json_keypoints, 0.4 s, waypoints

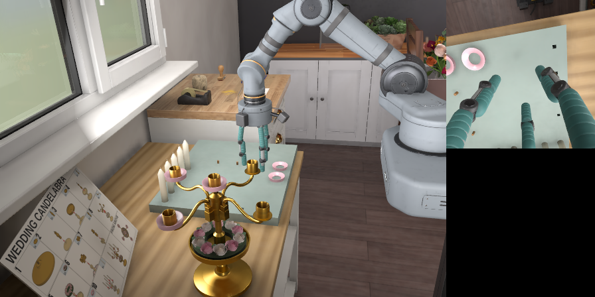R 502 -183 149, -1 1 -100, -54 84 1, 67. Camera 263 933 746, 27 -86 -43, -96 -27 -7
{"arm": {"points": [503.0, -183.6, 268.9, 525.7, -219.1, 148.4, 478.9, -146.1, 149.3]}}

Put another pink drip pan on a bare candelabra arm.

{"arm": {"points": [460.5, -288.6, 197.2, 481.1, -325.9, 76.9, 437.5, -250.9, 77.5]}}
